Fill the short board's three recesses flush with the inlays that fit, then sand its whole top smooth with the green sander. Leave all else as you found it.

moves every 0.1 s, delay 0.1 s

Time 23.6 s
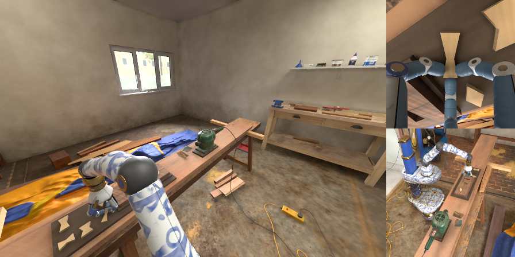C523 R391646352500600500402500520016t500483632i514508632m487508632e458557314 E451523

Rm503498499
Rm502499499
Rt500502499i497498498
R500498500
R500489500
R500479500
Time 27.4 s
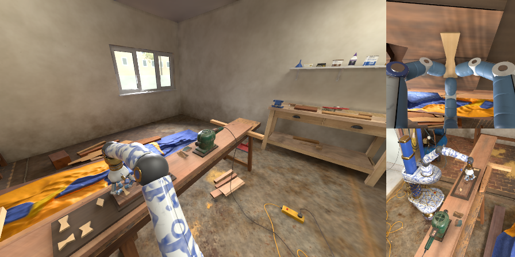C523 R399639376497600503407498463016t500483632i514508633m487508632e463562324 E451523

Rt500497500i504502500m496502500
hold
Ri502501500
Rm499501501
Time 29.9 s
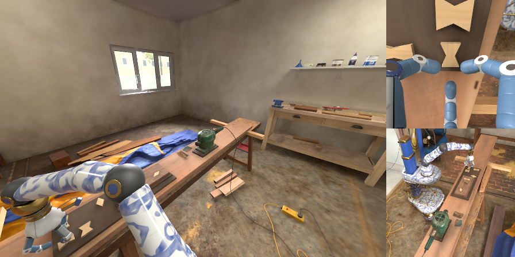C523 R369637318500600500534500406033t500476632i521512633m479512633e450562313 E451523

R500501500
R500508500
R500515501500501500500
R500518501
R500517501
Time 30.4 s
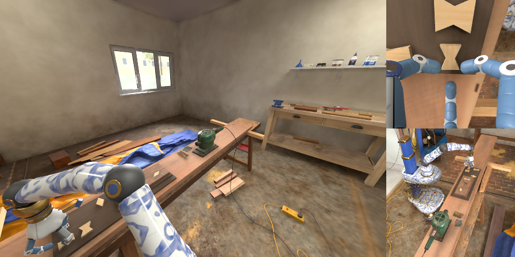C523 R369641318500600500534500406033t500476632i521512633m479512633e449563313 E451523

R500511500
hold
hold
Rt500504500i498498500m503498500
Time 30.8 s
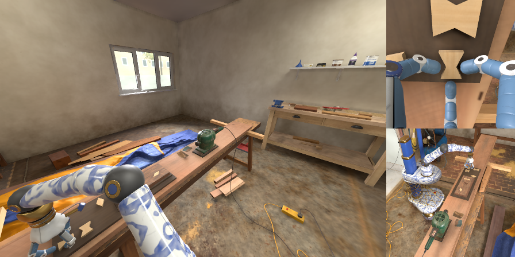C523 R369645318500600500534500406033t500476632i521512633m479512633e448564314 E451523

Rt500506500i496497500m505497500
hold
Rt500504500i496498500m505497500
Rt500503500i495498500m505497500
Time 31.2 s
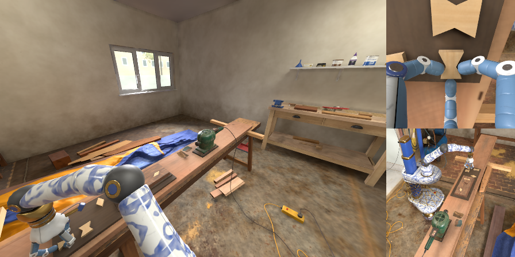C523 R369645318500600500534500406023t500481632i517510633m484510633e448564314 E451523

Rt500503500i496498500
Rt500499500i499500500m501499499
Rt500500498i497498497m503498497
Rt500501498i496498497m504498497
Rt500503499i496497498m504498498
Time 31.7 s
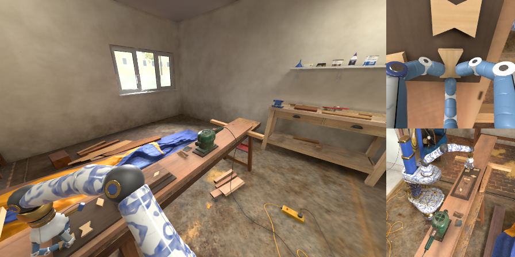C523 R369645318500600500534500406017t500482632i514508632m487507632e448564314 E451523

Ri496498498
hold
hold
R500488500
R501475501500501500500
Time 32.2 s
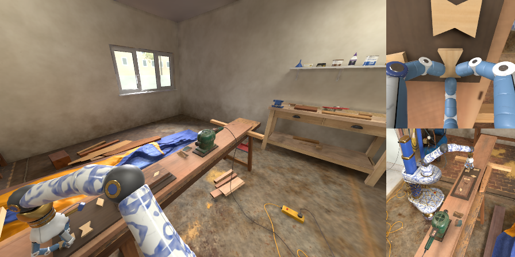C523 R369645318500600500534500406016t500483633i514509632m487508632e448564314 E451523

R502466503500502500500
R504467508500506500500
R512477522500516500500
R520488538500527500500
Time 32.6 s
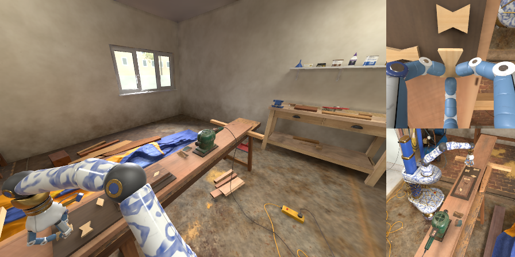C523 R370632321500600500527500404016t500483633i514509632m487508632e451561312 E451523

R525496550500534500500
R527500554500538500500
R529501554500539500500
R529501554500538499500e513502515
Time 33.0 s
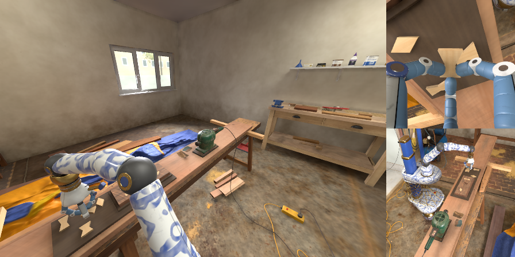C523 R381630341499600500477500403016t500483633i514509632m487508632e457559315 E451523

R529501555500538499500
R528502554501538500500
R528501554501539500500
R528501554501539500500
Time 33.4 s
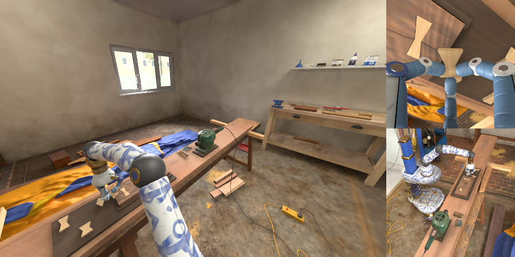C523 R393631364500600500429500430016t500483633i514509632m487508632e462560321 E451523

R528502554500538499500
R526501550500535499500
R521501541501528500500
R515501529501520500500
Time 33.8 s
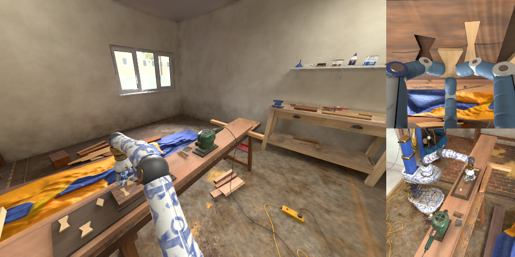C523 R405632386500600499403500476016t500483633i514509632m487507632e463566329 E451523

R507500514501510500500
hold
hold
hold
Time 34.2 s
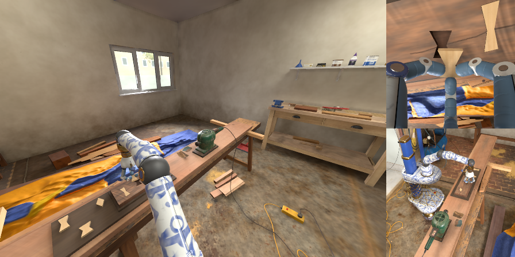C523 R407632392500600500401500489016t500483633i514509632m487508632e462570332 E451523

R507503498500499499500t500503498i497497498m503497498
R514506496501498499500
R514508496501498499500
R509508496
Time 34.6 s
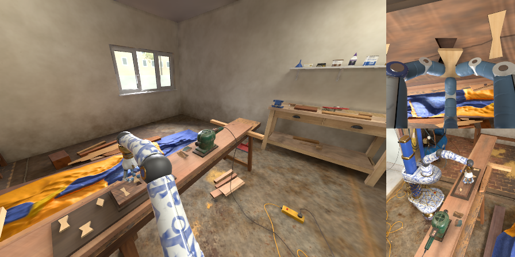C523 R411634391501600501401501487016t500483633i514508632m487507632e465567331 E451523

R504506498500499500500
hold
hold
hold
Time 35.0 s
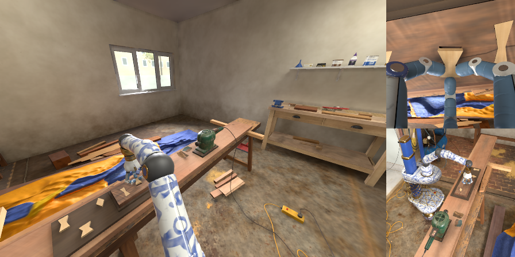C523 R412636390501600501401501486016t500483633i514508632m487507632e467565330 E451523

R500501501
R501503501501501500500
R501505501
R501505500
R500505500
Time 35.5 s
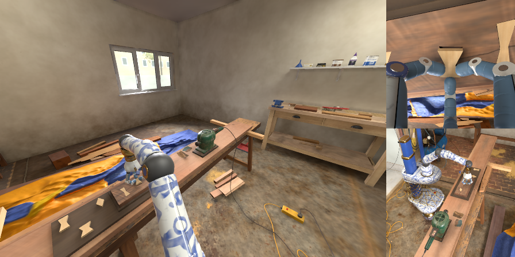C523 R413637391501600502401501487016t500483633i514508632m487507632e467565330 E451523

R500504500i498498499m503499499
R500503500t500501500i499499500m501500500
Rt500499500i501500500m499500500
Rt500498500m499501499
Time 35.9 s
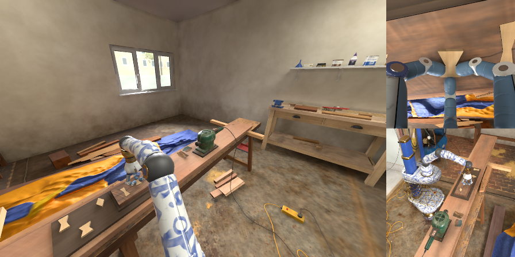C523 R413639390501600502401501487016t500483632i515509633m487507633e467565330 E451523

Rt500497500i502501499m498501499
Rt500496500i504502500m495503500
Ri503502500
Rt500499500
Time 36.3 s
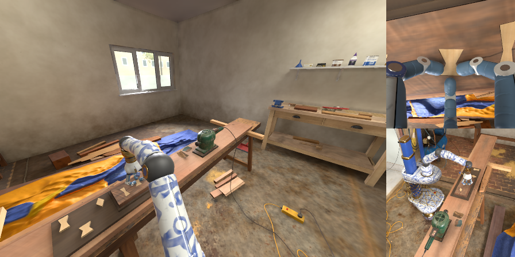C523 R413639390501600502401501487021t500480633i516509632m485508632e467565330 E451523

Rm498501500
Rm499501500
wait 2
R500489500
R500477500
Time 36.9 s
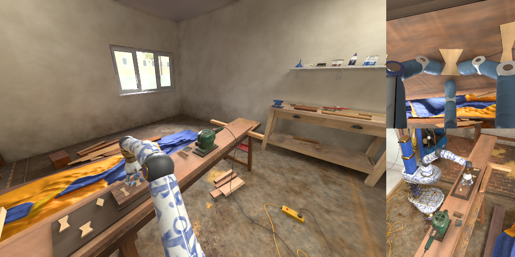C523 R413639390501600502401501487026t500479633i518511633m481511632e467565330 E451523

R500467500
R500462500
R500459500
R500460500
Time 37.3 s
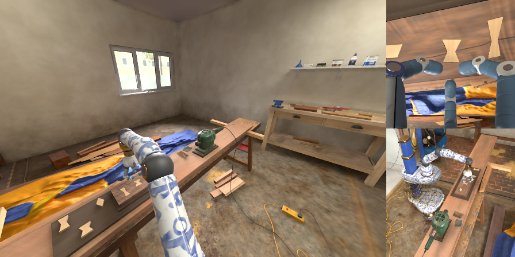C523 R413627390501600502401501487027t500479633i518511633m481511632e466564329 E451523

R500468500
R500477501
R500488501
hold
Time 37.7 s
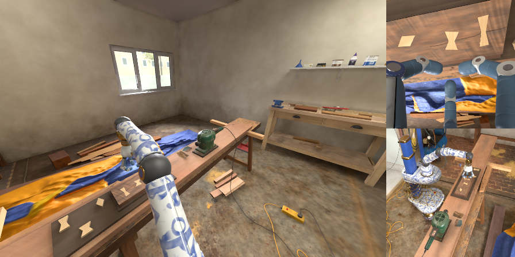C523 R413613391501600502401501487027t500479633i518511633m481511632e464565329 E451523

hold
hold
R506495501499510504500t500494500i505503500m495503500
R512490503498521507500t500489501i510506501m491506501
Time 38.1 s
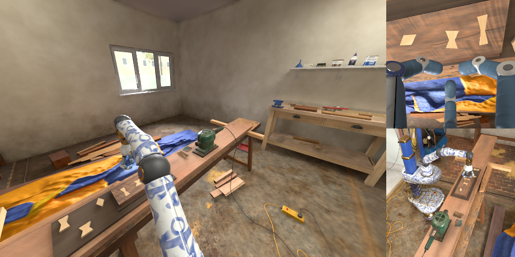C523 R413612391501600502401501488027t500479633i518511633m481511632e464566329 E451523

R518486505498529510500t500487505i514508507m487508507
R519485506498533511500t500485512i512507512m486508513
R521483505498535512500t500484512i516509512m486508511
R521483505497535513500t500483508i516509507m484509507
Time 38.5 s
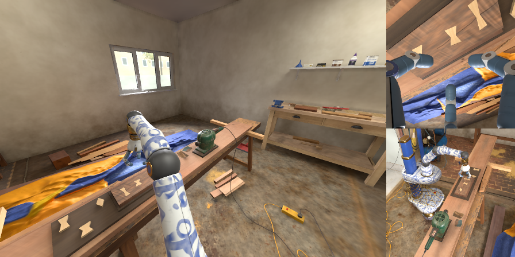C523 R419606393487599502406487531062t500461642i534520642m466520642e472560326 E451523

R521483505497535513500t500484503i516509503m484509503
R521483505497535512500t500483500i516509500m483509501
R521483505497536512500t500480500i516509500m484509500
R521483505498535512500t500482500i516509500m484509500
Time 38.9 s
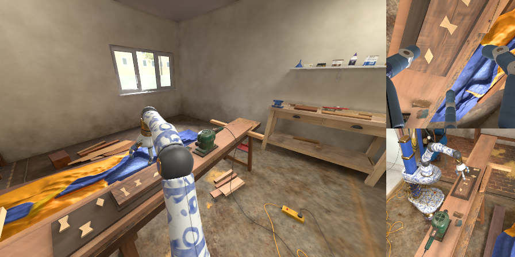C523 R428599395471595509437474573107t500439647i553531647m446531647e482551319 E451523

R521484505498535511500t500484500i515509499m485509499
R520484504497535511500i510506499
R520484504497535512500t500492499
R520484505498534512500t500497499
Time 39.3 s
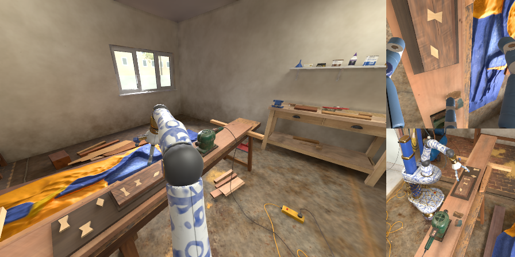C523 R436592397463590522486471595142t500420647i571541646m429541646e487545309 E451523

R516486504498528509500t500499500
R511490503498521507500
R506495502499512504500
R502498500500504501500
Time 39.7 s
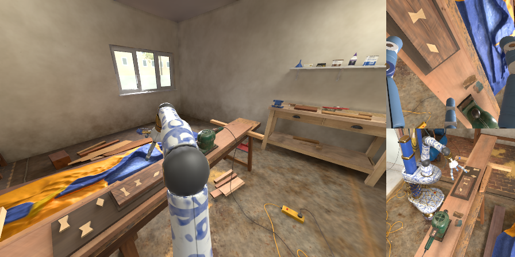C523 R442587399462586534526475593142t500418647i572541646m429541646e490542301 E451523

hold
hold
hold
B500496500
B500489500
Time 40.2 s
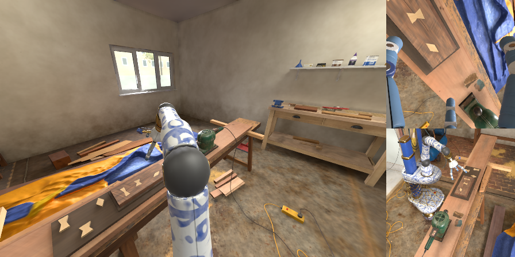C523 R442586399462586534527475593142t500418647i572541646m429541646e490542300 E451523

B499481500
B499473500
R501500500 B499466500
B499460500
